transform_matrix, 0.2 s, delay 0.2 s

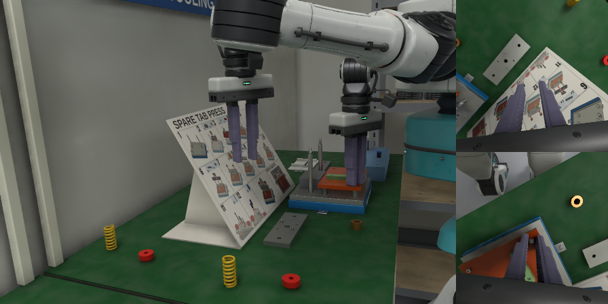R 261 73 77, 0 0 -100, 19 98 0, 15. L 361 340 178, 0 0 -100, 25 97 0, 26. Base. Camera -244 907 370, 74 -64 -22, -66 -75 -6
right matrix: -0.983 0.185 0.002 0.261 0.185 0.983 0.004 0.073 -0.001 0.004 -1.000 0.077; gripper: 0.015
left matrix: -0.967 0.254 0.001 0.361 0.254 0.967 -0.002 0.340 -0.001 -0.001 -1.000 0.178; gripper: 0.026
base: 0.000 0.000 0.000

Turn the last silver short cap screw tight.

right matrix: -0.759 -0.651 -0.002 0.261 -0.651 0.759 0.006 0.073 -0.002 0.006 -1.000 0.076
